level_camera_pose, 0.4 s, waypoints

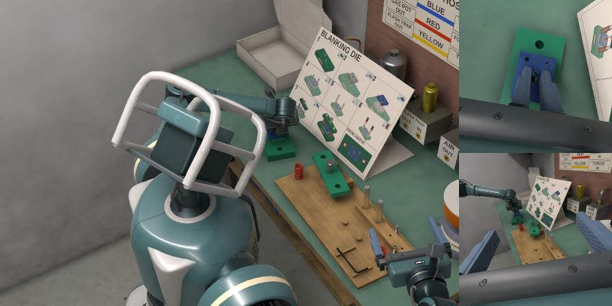R 268 940 762, -8 7 99, 99 -10 8, 110. L 38 1205 1430, -13 79 60, 98 3 18, 14. Base. Camera 1275, -6 67 74, 100 9 0
R567735441492507599599490508110 L509801608487579560598503518014 B500500500

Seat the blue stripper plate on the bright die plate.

R567735441492507599599489508110 L507800605486583554598505518013 B500500501
